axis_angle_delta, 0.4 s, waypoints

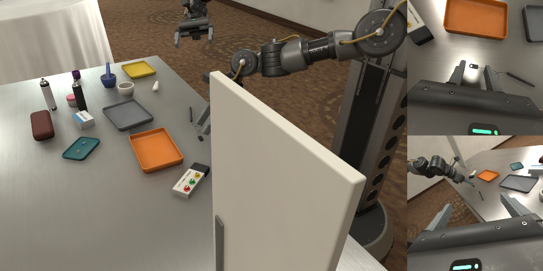R 454 -365 171, 47 84 -28, 85 -52 -12, 110. L 587 -34 44, 58 -9 -81, -16 -99 0, 43. Camera 925 653 531, -36 -74 -56, -89 46 -3

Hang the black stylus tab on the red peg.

right position: 0.0 0.0 0.0
left position: 1.1 -0.1 -2.7
